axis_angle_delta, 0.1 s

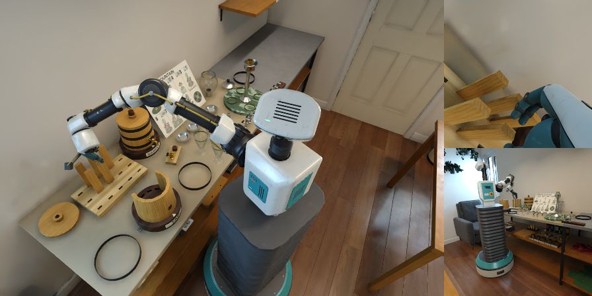R 454 -604 998, -30 -4 -95, 34 -94 -7, 34, tips 14 22 124, 23 72 125, 6 71 126, -10 40 66, -22 39 60. Base. Camera 491 276 1857, -44 -51 -74, -78 63 3

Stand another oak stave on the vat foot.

position: 0.0 0.0 -0.3; rotation: 0.47 0.87 0.17 0.1; gripper: 3.5; thumb: 0.0 -0.1 0.0; index: -0.1 0.0 0.0; middle: 0.0 0.0 0.0; little: 0.0 0.0 -0.1
base: 0.0 0.0 0.0
